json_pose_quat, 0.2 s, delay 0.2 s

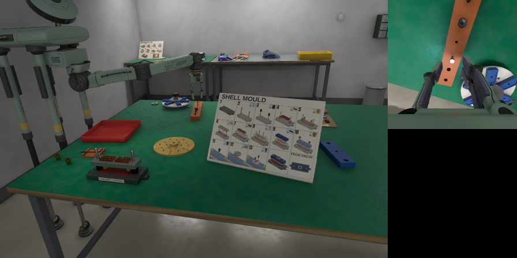R 831 335 105, 0 0 -100, -92 -39 0, 44. Base. Camera 1212 -1293 552, -23 90 -38, 97 23 -5
{"arm": {"position": [0.831, 0.335, 0.105], "rotation": [0.000, 0.833, -0.553, 0.003], "gripper": 0.044}, "base": [0.000, 0.000, 0.000]}

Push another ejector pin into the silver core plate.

{"arm": {"position": [0.832, 0.333, 0.077], "rotation": [0.001, 0.833, -0.553, 0.003], "gripper": 0.026}}
